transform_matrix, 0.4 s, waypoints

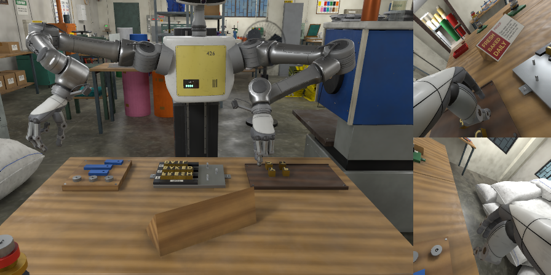R 525 -520 132, 0 1 -100, 61 -79 0, 29, tips 15 28 134, 25 73 135, 7 73 135, -11 44 72. L 575 126 64, 2 0 -100, -100 10 -2, 13, tips 15 -30 134, 17 -72 136, 6 -47 80, -11 -43 71. Base. Camera 1478 -184 478, -93 14 -34, 15 99 0
right matrix: 0.794 0.608 0.000 0.525 0.608 -0.794 0.006 -0.520 0.003 -0.005 -1.000 0.132; gripper: 0.029; thumb: 0.015 0.028 0.134; index: 0.025 0.073 0.135; middle: 0.007 0.073 0.135; ring: -0.011 0.044 0.072
left matrix: -0.098 -0.995 0.018 0.575 -0.995 0.098 -0.004 0.126 0.002 -0.018 -1.000 0.064; gripper: 0.013; thumb: 0.015 -0.030 0.134; index: 0.017 -0.072 0.136; middle: 0.006 -0.047 0.080; ring: -0.011 -0.043 0.071
base: 0.000 0.000 0.000

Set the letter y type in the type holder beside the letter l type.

right matrix: 0.794 0.608 0.000 0.525 0.608 -0.794 0.004 -0.520 0.002 -0.004 -1.000 0.133; thumb: 0.014 0.028 0.134; index: 0.026 0.073 0.135
left matrix: -0.094 -0.995 0.022 0.589 -0.995 0.094 -0.015 0.171 0.013 -0.024 -1.000 0.059; index: 0.016 -0.071 0.136; ring: -0.011 -0.043 0.070
base: 0.000 0.000 0.001
